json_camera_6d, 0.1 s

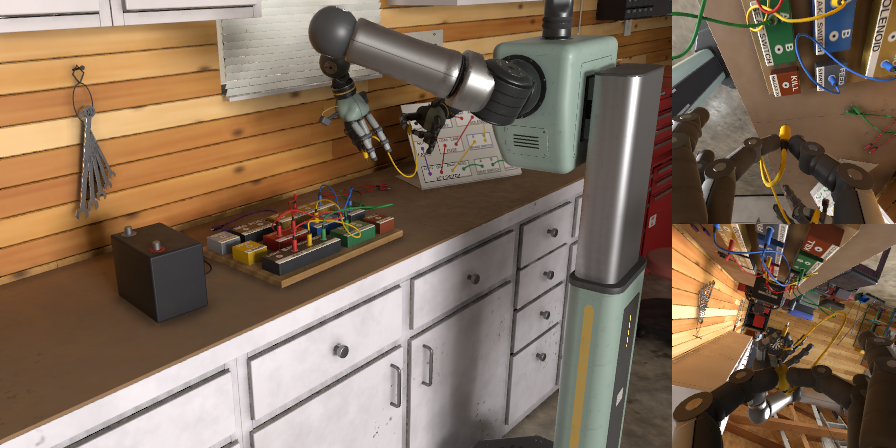R 212 -265 1924, -63 46 -63, 76 51 -40, 6, tips 0 -14 129, 23 77 146, 0 9 130, -23 77 145. L 70 -203 1752, 31 82 48, -53 -27 81, 5, tips 0 13 144, 23 -77 145, 0 -10 146, -23 -78 145. Base. Camera 658, -2 -94 -33
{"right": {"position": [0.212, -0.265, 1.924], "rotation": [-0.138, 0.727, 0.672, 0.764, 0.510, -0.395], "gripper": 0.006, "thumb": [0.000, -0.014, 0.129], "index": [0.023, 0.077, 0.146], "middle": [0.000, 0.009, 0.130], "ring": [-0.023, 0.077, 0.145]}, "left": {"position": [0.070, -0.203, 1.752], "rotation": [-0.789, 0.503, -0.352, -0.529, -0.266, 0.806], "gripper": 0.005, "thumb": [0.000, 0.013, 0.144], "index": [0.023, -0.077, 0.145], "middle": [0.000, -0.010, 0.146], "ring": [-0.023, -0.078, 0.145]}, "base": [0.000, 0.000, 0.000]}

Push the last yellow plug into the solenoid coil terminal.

{"right": {"position": [0.211, -0.265, 1.923], "rotation": [-0.137, 0.727, 0.673, 0.765, 0.509, -0.395], "gripper": 0.000, "thumb": [0.000, -0.009, 0.127], "index": [0.023, 0.077, 0.146], "middle": [0.000, 0.001, 0.126], "ring": [-0.023, 0.077, 0.145]}, "left": {"position": [0.070, -0.203, 1.751], "rotation": [-0.789, 0.504, -0.351, -0.529, -0.267, 0.806], "gripper": 0.000, "thumb": [0.000, -0.010, 0.133], "index": [0.023, -0.077, 0.145], "middle": [0.000, 0.024, 0.124], "ring": [-0.023, -0.078, 0.146]}, "base": [-0.001, 0.000, -0.075]}
